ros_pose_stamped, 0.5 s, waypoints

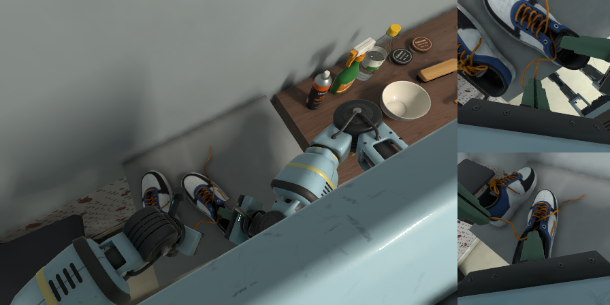R 396 5 116, 59 37 -71, 53 -85 0, 0. L 396 105 148, -7 -4 -100, -86 -51 8, 3. Base. Camera 307 -37 744, 33 -11 -94, -59 -80 -11
right_pose: {position: {x: 0.3960, y: 0.0055, z: 0.1157}, orientation: {x: -0.890, y: -0.254, z: -0.363, w: 0.104}}
right_gripper: {position: 0.0000}
left_pose: {position: {x: 0.3957, y: 0.1048, z: 0.1476}, orientation: {x: 0.869, y: -0.493, z: -0.021, w: 0.035}}
left_gripper: {position: 0.0032}
base: {forward: 0.0000, left: 0.0000, turn_left: 0.000}

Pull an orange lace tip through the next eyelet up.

right_pose: {position: {x: 0.3967, y: 0.0051, z: 0.1164}, orientation: {x: -0.890, y: -0.254, z: -0.363, w: 0.104}}
left_pose: {position: {x: 0.4266, y: 0.0923, z: 0.1404}, orientation: {x: 0.807, y: -0.575, z: -0.103, w: 0.082}}
left_gripper: {position: 0.0060}
base: {forward: -0.0002, left: -0.0002, turn_left: -0.001}
